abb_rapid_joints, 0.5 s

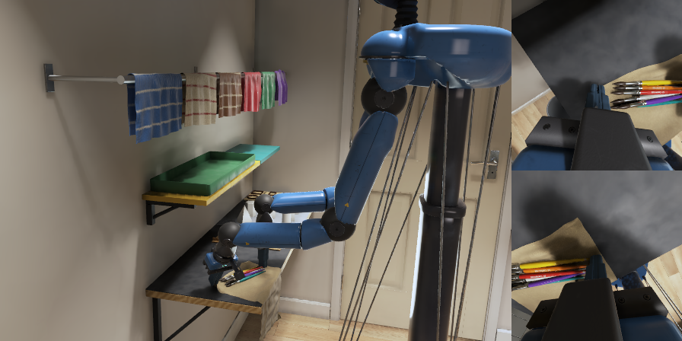R joints -22 8 80 0 -88 50, 453 -64 775, 1 0 -100, -47 -88 0, 0. L joints 0 9 75 23 -64 -50, 570 139 790, 37 -35 -86, -69 -72 0, 2. Torso joints 738. Base. Camera 106 1441 1468, 24 -95 -22, -97 -25 2
T_ROB_R: MoveAbsJ [-22.2,7.7,80.2,-0.1,-87.6,50.4], vmax, fine, tool0;
T_ROB_R: g_MoveTo 0.0;
T_ROB_L: MoveAbsJ [0.0,9.4,75.3,22.7,-63.7,-50.4], vmax, fine, tool0;
T_ROB_L: g_MoveTo 1.8;
Set_torso [737.6];
Set_base [0.0,0.0,0.0];

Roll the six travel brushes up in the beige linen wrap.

T_ROB_R: MoveAbsJ [-22.6,8.2,79.9,-0.1,-87.8,50.8], vmax, fine, tool0;
T_ROB_L: g_MoveTo 1.3;
